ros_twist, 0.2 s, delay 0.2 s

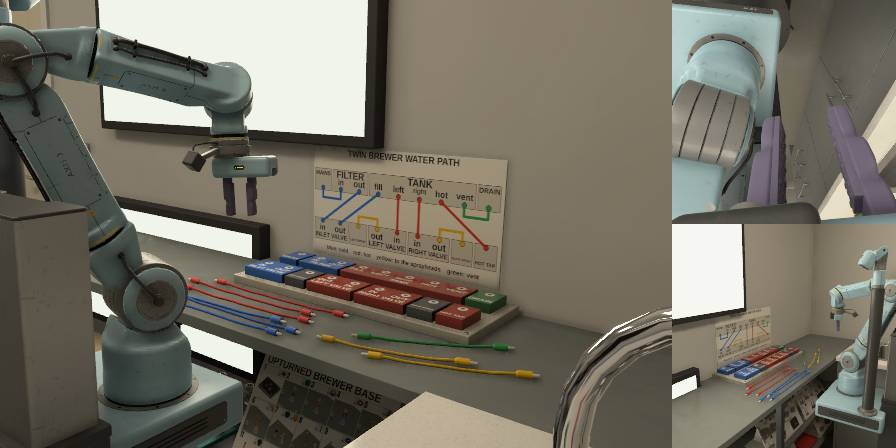R 183 -88 287, -2 -8 -100, 33 -94 7, 27. Base. Camera -575 -856 474, 79 58 -19, 59 -81 2

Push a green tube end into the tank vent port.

twist: {linear: {x: 0.165, y: -0.002, z: -0.149}, angular: {x: 0.03, y: 0.23, z: -0.93}}
gripper: {position: 0.027}
cmd_vel: {linear: {x: 0.000, y: 0.000}, angular: {z: 0.00}}
